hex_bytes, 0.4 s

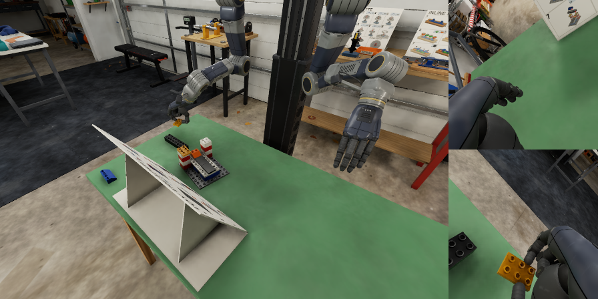R -218 522 841, 0 100 0, -90 0 43, 16, tips 18 25 107, 17 67 108, 6 44 63, -10 42 56, -22 42 51. L 332 398 462, 0 100 0, 56 0 83, 96, tips 15 12 123, 21 -106 124, 4 -106 125, -13 -107 122, -28 -104 102. Base. Camera 563, -1 63 77, 100 2 0

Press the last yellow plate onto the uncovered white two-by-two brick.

B3E49A65C84A84B27EFE6800800800800800800800800800800800800800800800800800800800800800000800800800800800800800800800800800800800800800800800800
